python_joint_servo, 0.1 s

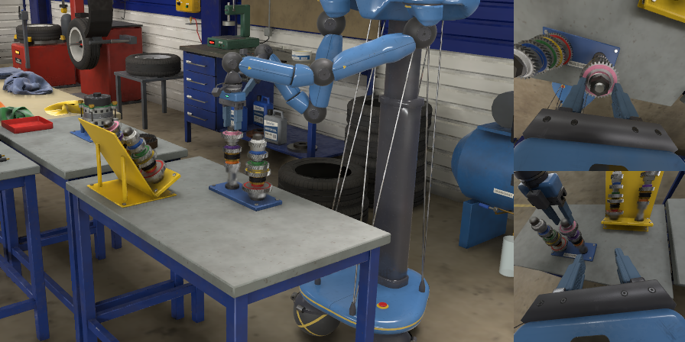R joints 49 2 142 51 -107 146, 428 -366 332, 77 24 -59, 30 -95 0, 55. L joints -38 61 41 0 -102 -141, 598 -185 255, 0 0 -100, 3 -100 0, 48. Torso joints 705. Base. Camera 2038 1685 815, -61 -73 -30, -77 64 1
right.servo_j([0.861, 0.040, 2.471, 0.889, -1.859, 2.544])
right.gripper.move(0.055)
left.servo_j([-0.658, 1.071, 0.713, 0.002, -1.784, -2.453])
left.gripper.move(0.048)
torso.move(0.705)
base.move(0.000, 0.000, 0.000)

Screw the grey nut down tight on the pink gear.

left.servo_j([-0.658, 1.086, 0.746, 0.002, -1.832, -2.452])
